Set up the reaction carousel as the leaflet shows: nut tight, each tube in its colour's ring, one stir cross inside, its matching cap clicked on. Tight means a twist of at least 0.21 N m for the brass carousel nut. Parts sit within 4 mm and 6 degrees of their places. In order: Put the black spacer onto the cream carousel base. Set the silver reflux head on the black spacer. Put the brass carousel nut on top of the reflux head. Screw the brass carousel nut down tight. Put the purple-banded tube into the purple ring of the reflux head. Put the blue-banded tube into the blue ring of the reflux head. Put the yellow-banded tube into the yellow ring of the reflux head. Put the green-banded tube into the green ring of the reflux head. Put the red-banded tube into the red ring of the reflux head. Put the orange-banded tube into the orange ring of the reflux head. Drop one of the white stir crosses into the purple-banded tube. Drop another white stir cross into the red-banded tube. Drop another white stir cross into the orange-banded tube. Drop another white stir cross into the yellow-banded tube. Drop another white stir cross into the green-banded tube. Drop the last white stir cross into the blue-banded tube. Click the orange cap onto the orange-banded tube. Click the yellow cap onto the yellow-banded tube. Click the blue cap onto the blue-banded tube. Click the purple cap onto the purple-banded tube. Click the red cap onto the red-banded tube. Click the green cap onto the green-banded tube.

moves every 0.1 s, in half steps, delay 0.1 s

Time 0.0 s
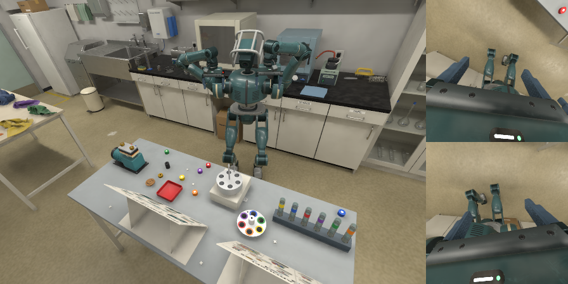C539 R489643562500600501402500519110e437613611 L563631522500600500402500519110e620599566

hold
R500496500 L500496500
R500484500e500484500 L500484500e500484500
R500470500e500468500 L500470500e500468500
R500458500e500458500 L500458500e500460500
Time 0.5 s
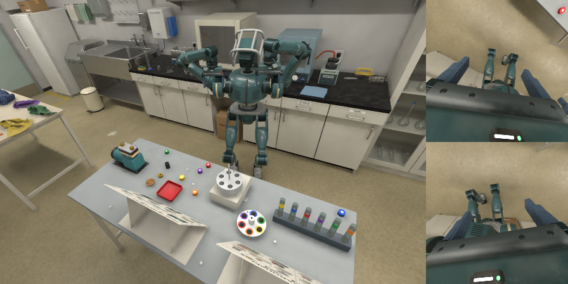C539 R489640562500600501402500519110e437612611 L563628522500600500402500519110e620598566

R500450500e502456500 L500450500e496458500
R500450500e502456498 L500450500e496458500
R500456500e500458500 L500456500e500460500
R500462500e500460500 L500462500e500460500
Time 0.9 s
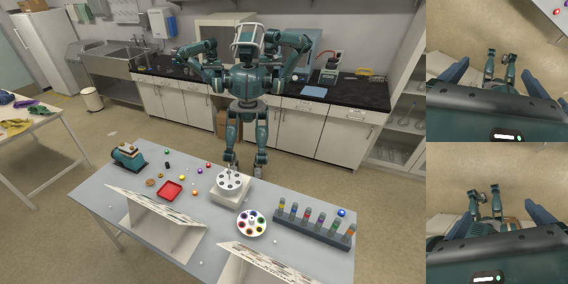C539 R489630562500600501402500519110e438602611 L563617522500600500402500519110e619589566

R500460500e500460500 L500460500e500460500
R500462500e500460500 L500462500e500460500
R500460500e500460500 L500460500e500460500
R500462500e500460500 L500462500e500460500
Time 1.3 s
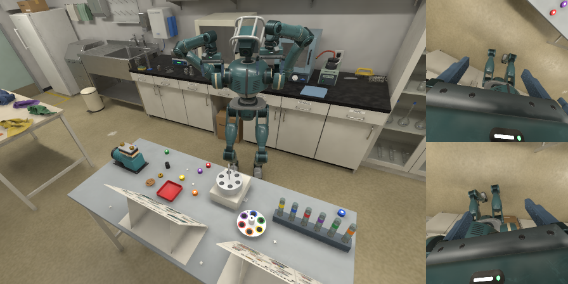C539 R489621563500600501402500519110e438593611 L563609522500600500402500519110e619580566

R500464500e498462500 L500464500e502460500
R500472500e496464500 L500472500e506460500
R500486500e496476500 L500486500e504474500
L500496500e502492500
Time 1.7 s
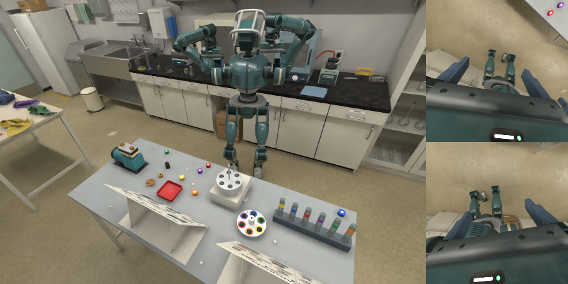C539 R489614562500600500402500519110e437585611 L563602522500600500402500519110e620571566

hold
hold
hold
hold
R500498500 B502501499
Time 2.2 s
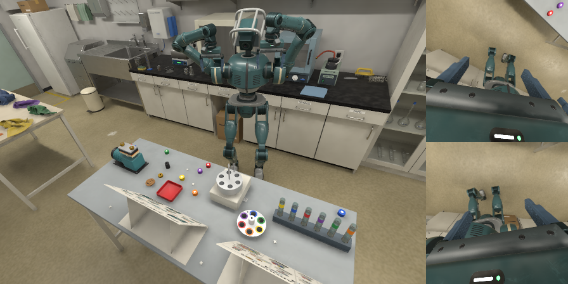C539 R489614563500600501402500519110e437584611 L563602522500600500402500519110e620570566

B506504498
B512508495
B518513493
B523516491
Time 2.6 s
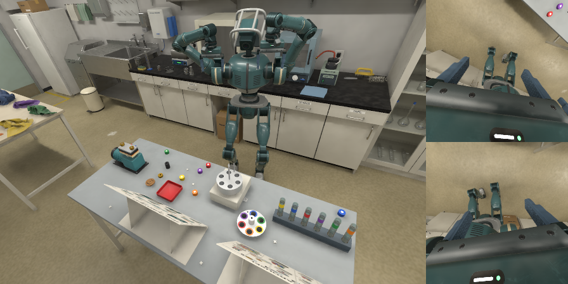C539 R490614560500600500402500520110e439584607 L564602518500600500402500520110e621570560

B528519489
B533522486
B538526484
B542528483
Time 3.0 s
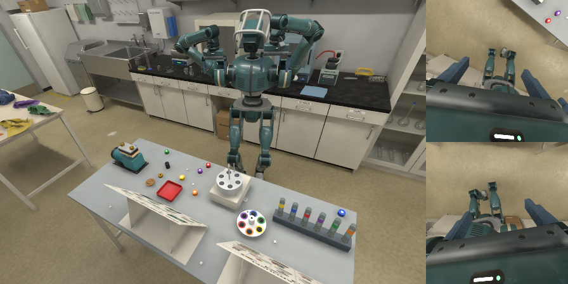C539 R494614549500600500403500523110e444584600 L566602506500600500403500523110e624570547

B545530482
B548532481
B550534480
B552536479
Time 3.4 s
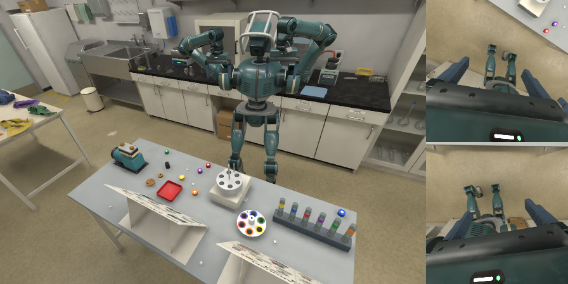C539 R499614530500600500404500528110e451584584 L569602483500600500404500528110e629570522

B554537478
B555537478
B555536478
B555536478
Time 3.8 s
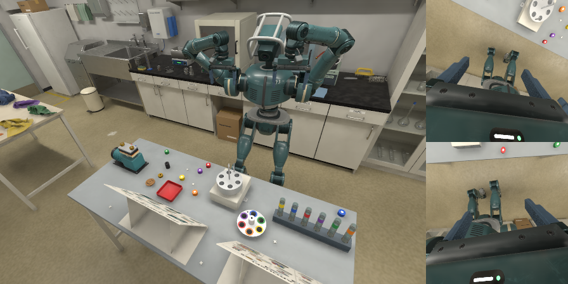C539 R504614508500600500406500535110e460584564 L570602456500600500406500535110e633570490

B554536478
B552535479
B550533480
B547531481
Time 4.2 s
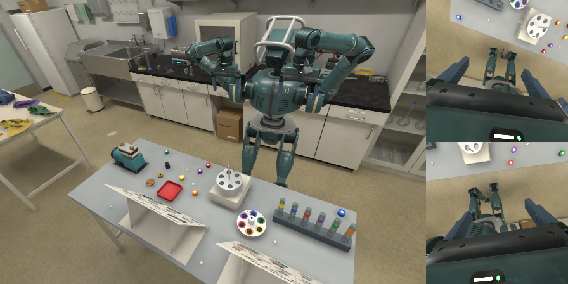C539 R507614484500600500409500541110e467584544 L570602428500600500409500541110e635570459

B544530482
B540527484
B536524486
B531521487
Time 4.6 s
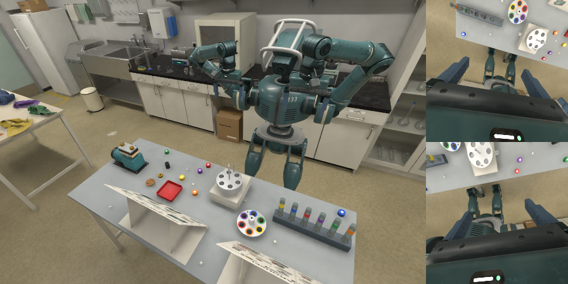C539 R508614465500600501411500546110e472584527 L568602405500600500411500546110e635570432

B526518489
B521515492
B516511494
B510507496
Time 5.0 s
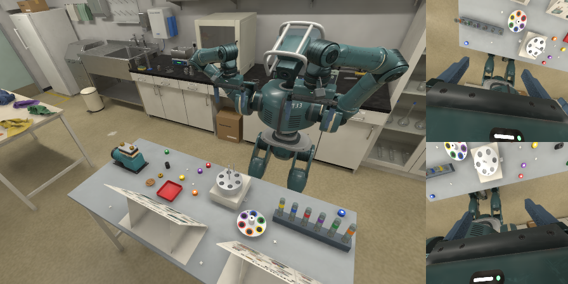C539 R509614453500600501413500549110e474584516 L566602392500600501413500549110e634570416

hold
hold
hold
hold
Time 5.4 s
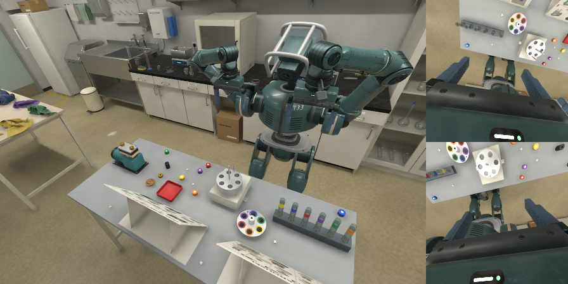C539 R509614451500600500413500549110e475584514 L566602389500600500413500549110e634570413

hold
R480516507500504500460
R456534515498508500460e467540519
R435550522498512502460e455562527
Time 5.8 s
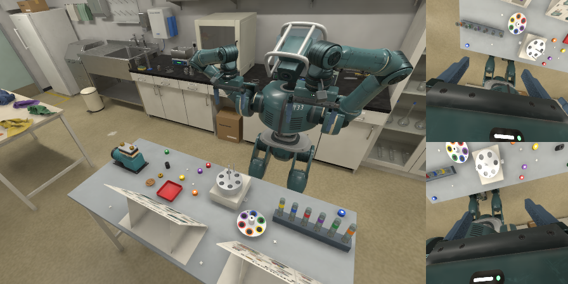C539 R507615452500600500414500550107e474585515 L566602389500600500413500549110e634570413

R425558526498514502460e457570537
R421562526498516502460e463572545
R419562528498516502462e469572545
R419562528498516504500e475574545
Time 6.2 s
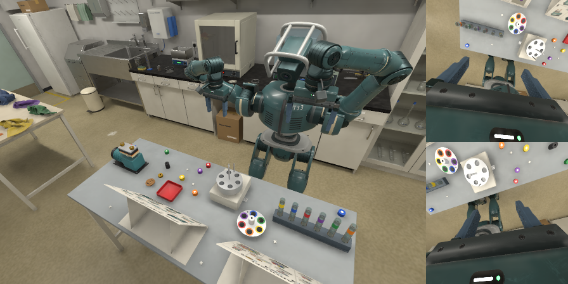C539 R489629458499600498420500560066e463604525 L566602389500600500413500549110e634570413

R419562528496516504500
R421562528498514504500
R419564528498514504500
R419562526498516504500
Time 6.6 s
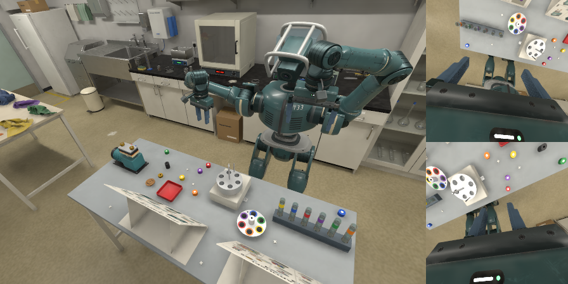C539 R471643464497600496428500569042e460621534 L566602389500600500413500549110e634570413

R419562528498516504500
R417562528498516504500
R417562528498516504500
R417562528498516504500
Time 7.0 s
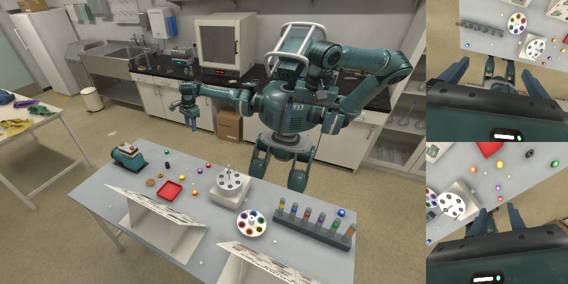C539 R453657470494600495437501578042e461636542 L566602389500600500413500549110e634570413

R417562528498516504500
R417562528500516504500
R417562528500516504500
R419564526498514504500e510510516
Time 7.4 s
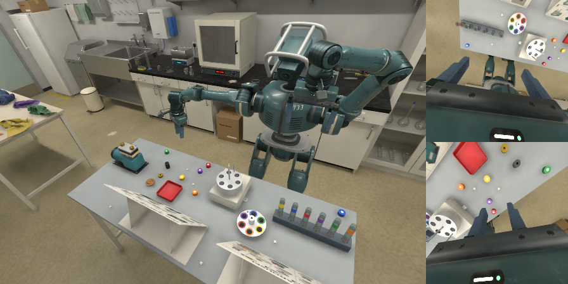C539 R435671476492600495447500585042e464643546 L566602389500600500413500549110e634570413

R423568526498514506500
R427572524498516506500
R431578522498516504500
R439584518498516504500
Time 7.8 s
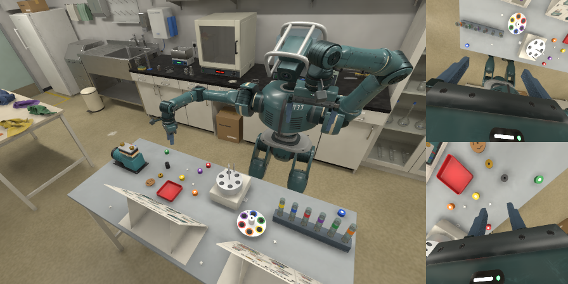C539 R419687482489599495457500590042e465644548 L566602389500600500413500549110e634570413

R450590515498516506500
R460592511498514506500e490482492
R470590507498514506500e488482484
R484576504498512504500e490490484
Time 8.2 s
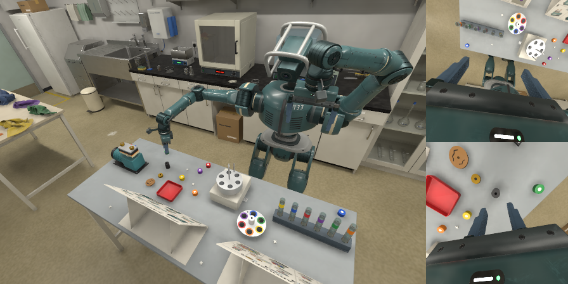C539 R410704485486599496467499594042e464642547 L566602389500600500413500549110e634570413

R492554500498508504500e492494488
R498528498498504502500e494496494
Re498498498
hold
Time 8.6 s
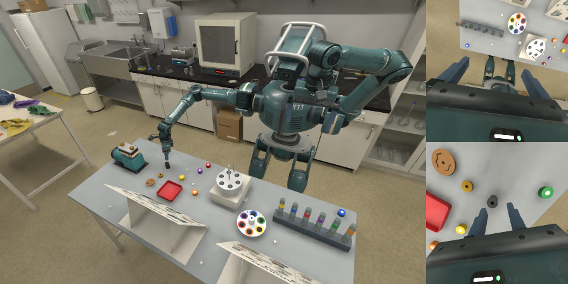C539 R407717486483599496473500596042e462640544 L566602389500600500413500549110e634570413

hold
R496514492
R494528486
R494536486
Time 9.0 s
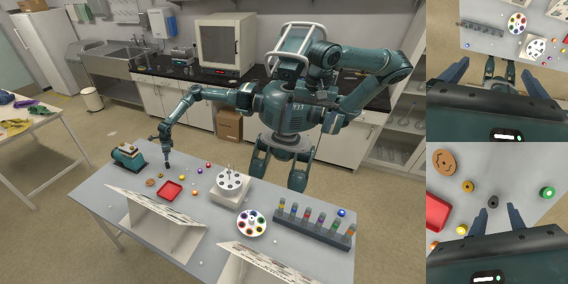C539 R407718485483599495473500596042e462640543 L566602389500600500413500549110e634570413

R496538488
R498536492
R500530496
R500516500
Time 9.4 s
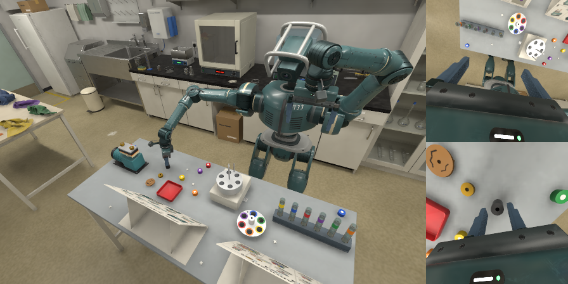C539 R406726483484599496473500596042e459638537 L566602389500600500413500549110e634570413

hold
hold
hold
R500500500500500500460 L500500500500500500460
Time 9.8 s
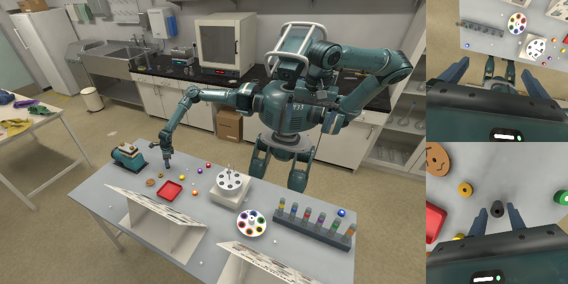C539 R406728483483599495473500596042e458638536 L566602389500600500413500549110e634570413

R500500500500500500460 L500500500500500500460
R500500500500500500463 L500500500500500500460
L500500500500500500460
L500500500500500500460
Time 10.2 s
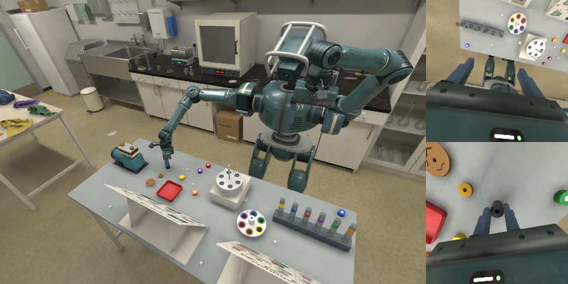C539 R406728482483599495473500596027e458638536 L566602389500600500413500549082e634570413

L500500500500500500464
hold
hold
hold
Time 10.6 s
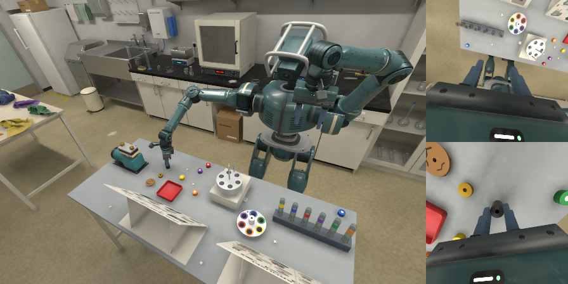C539 R406728482483599495473500596027e458638536 L566602389500600500413500549046e634570413

hold
R500496500 L498504500
R502474498500496500500 L486526498e497512480
R506448494500490500500 L474550495e491518468
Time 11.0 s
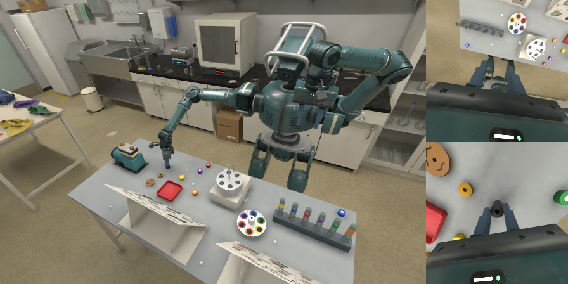C539 R406728483483599495473500596027e459638536 L566602389500600500413500549042e634570413

R522426485500484500500 L462574491e483518472
R541414475500478500500 L452588491e473516475
R557418468500476500500 L448594491e465518475
R569430460500476500500 L448596489e463520475
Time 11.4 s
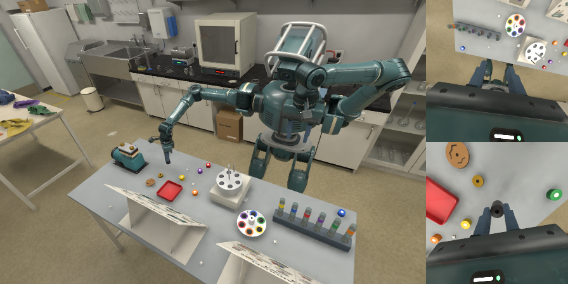C539 R413710479484598493460500592027e463640545 L556619387500600501413500549042e628575405

R577440454500474500500 L450598489e457524475
R583448450502474498500 L450596489e455526477
R587454448502476498500 L448596491e449528477
R590458446500474498500 L448596491e447532479
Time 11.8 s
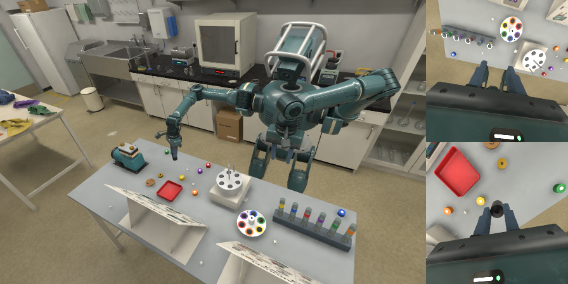C539 R428699470485598491445500584027e463640546 L547638385500600501413500549042e620579401

R589458448498474498500 L452596489e445538478
R591460448500474498500 L454596489
R591460448500476500500 L456598491498502500500e453558469
R589460448500476500500 L460602491
